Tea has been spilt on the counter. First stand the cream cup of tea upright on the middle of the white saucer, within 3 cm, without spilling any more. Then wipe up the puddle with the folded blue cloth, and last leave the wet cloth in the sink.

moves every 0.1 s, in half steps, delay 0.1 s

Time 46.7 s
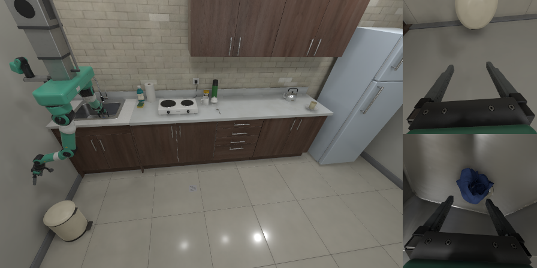C539 R206802703479588542410500456079e242720628 L172806469452588492516500401080e258734483

R500446498e501456494 L500444500e502452500
R500452500e500452498 L500450500e500452500
R500452500e498450502 L500454500e500452500
R500448502e500450500 L500450500e500450500
R500450500e498450500 L500450500e500450500
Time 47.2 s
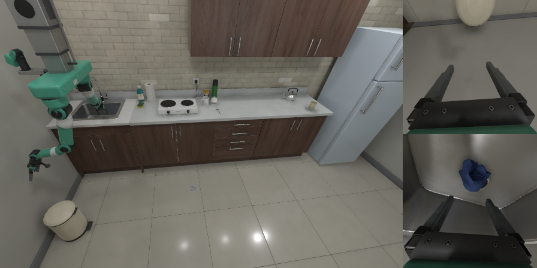C539 R206790703479588542410500456079e242710627 L172793469453588492516500401080e259723483

R500450500e498450500 L500450500e500452500
R500452500e498450500 L502454500e500452500
R500452500e498450500 L500454500e500452500
R500452500e498450500 L500452500e500452500
R500456500e496448502 L500456500e498450500
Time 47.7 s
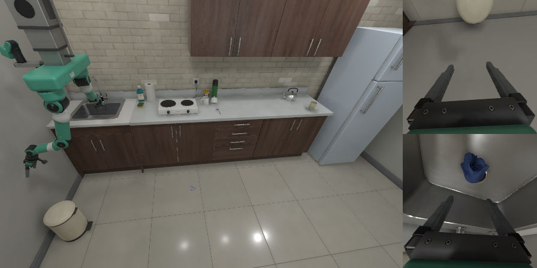C539 R206778703479588542410500456079e242698627 L172782469453588492516500401080e259712483

R500468500e495446509 L500468500e496454500
R500484500e495464509 L500484500e496470500
hold
hold
hold
